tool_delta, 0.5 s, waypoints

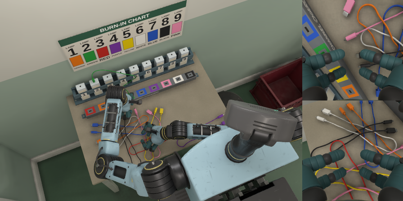R -54 1261 372, -73 69 5, 6 -1 100, 23, tips 19 -20 109, 19 19 109, -19 19 109, -19 -19 109. L -127 1255 525, 15 98 10, -12 12 -99, 22, tips 19 19 109, 19 -19 109, -19 -19 109, -19 19 109. Base. Camera 2125, -1 91 41, 100 1 0

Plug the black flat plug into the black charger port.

R500500500500500500501t500499500i500500500m500500500r500499500 L482511506482499599500t500501500i500500500m500500500r500500500
